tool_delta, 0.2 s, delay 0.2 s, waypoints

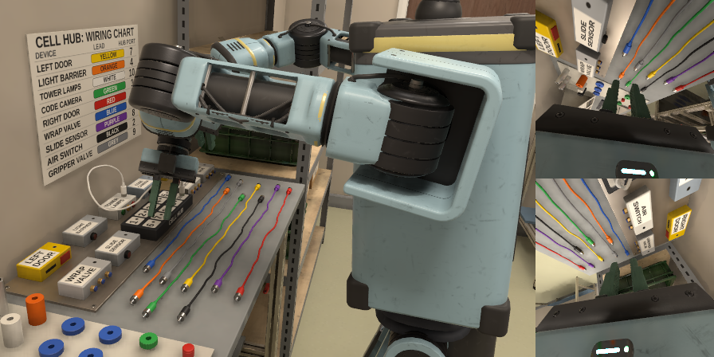R -138 376 1202, 9 84 53, -92 -13 37, 20. L -191 422 862, -12 85 -51, 99 12 -2, 20. Base. Camera 546, 2 36 93, 100 -6 0

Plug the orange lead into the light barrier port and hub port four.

R505474552499479486500 L477500555500479513500 B500500500
